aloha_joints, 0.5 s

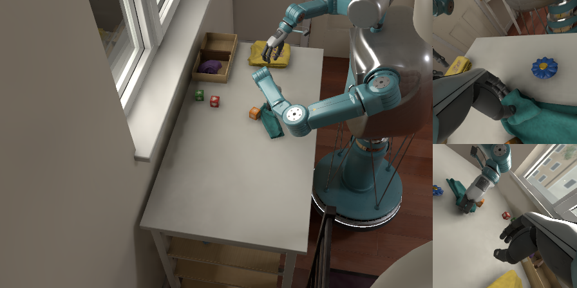R joints 29 61 -21 130 62 -59 8, 465 -224 114, 14 11 -98, 76 63 18, 26, tips 15 26 124, 21 67 125, 4 68 126. L joints 79 12 -82 81 88 -74 -56, 459 -19 18, 10 17 -98, 49 85 19, 23, tips 15 -26 124, 21 -66 125, 4 -62 125. Torso joints 221. Base. Camera 496 1369 1423, 10 -63 -77, -99 -9 -6
[1.375, 0.210, -1.429, 1.407, 1.544, -1.288, -0.973, 0.24, 0.015, -0.026, 0.124, 0.021, -0.066, 0.125, 0.004, -0.062, 0.125, 0.503, 1.073, -0.360, 2.274, 1.081, -1.037, 0.134, 0.27, 0.015, 0.026, 0.124, 0.021, 0.067, 0.125, 0.004, 0.068, 0.126, 0.221, 0.000, 0.000, 0.000]

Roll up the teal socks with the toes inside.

[1.369, 0.227, -1.429, 1.399, 1.544, -1.290, -0.997, 0.10, 0.015, -0.031, 0.124, 0.021, -0.059, 0.126, 0.004, -0.052, 0.126, 0.507, 1.071, -0.361, 2.273, 1.081, -1.039, 0.134, 0.27, 0.015, 0.026, 0.124, 0.021, 0.067, 0.125, 0.004, 0.067, 0.126, 0.220, 0.000, 0.000, 0.000]
